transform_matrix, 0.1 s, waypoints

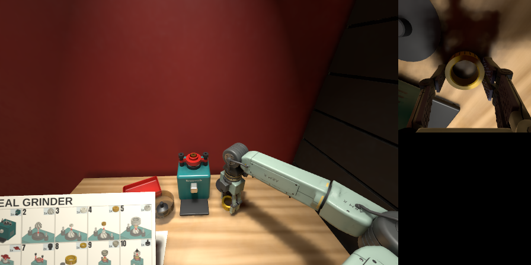R 663 42 29, -1 0 -100, -63 -78 0, 57. Base. Camera 242 30 578, 83 29 -47, 33 -94 0
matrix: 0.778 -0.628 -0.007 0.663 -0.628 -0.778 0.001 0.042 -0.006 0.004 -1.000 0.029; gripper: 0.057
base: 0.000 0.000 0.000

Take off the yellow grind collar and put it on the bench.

matrix: 0.780 -0.626 0.002 0.661 -0.626 -0.780 0.002 0.041 0.001 -0.003 -1.000 0.022; gripper: 0.051
base: -0.001 0.000 0.000
